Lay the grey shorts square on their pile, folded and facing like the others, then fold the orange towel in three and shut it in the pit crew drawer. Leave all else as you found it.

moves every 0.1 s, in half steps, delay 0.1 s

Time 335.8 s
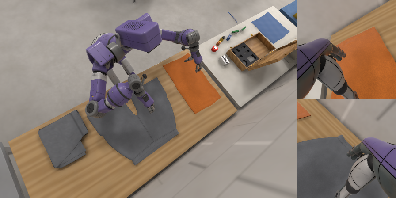C571 R523720318500600506573503432096t515488623i521606624m504606625r487607622e446709301 L607719394500600500428501569096t515512623i521394624m504394625r487393622e588725463

R518526541535490496500e493514501
R521526550543488495500e494520503
R522524557550488494500e496526504
R523516564560492492500e493528504
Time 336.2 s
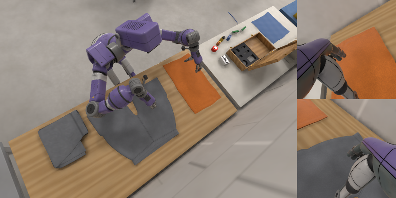C571 R527725329501594533579519442096t515488623i521606624m504606625r487607622e445713302 L607719394500600500428501570096t515512623i521394624m504394625r487393622e588725463

R523506570567494491500e491532506
R526494570577498490500e487534507
R527478563584504488500e486534508
R530462549592510489500e486540511
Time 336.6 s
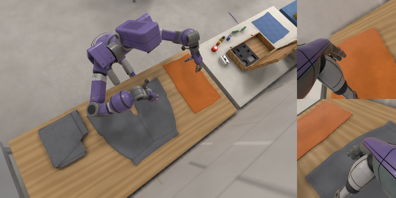C571 R532724345505565575582540460096t515488623i521606624m504606625r487607622e443719303 L607719394500600499428501569096t515512623i521394624m504394625r487393622e588725463

R535446527599518490500e484540513
R542436498605526493500e480540514
R546436461608534496500e479540515
R549442421615542497500e477544519
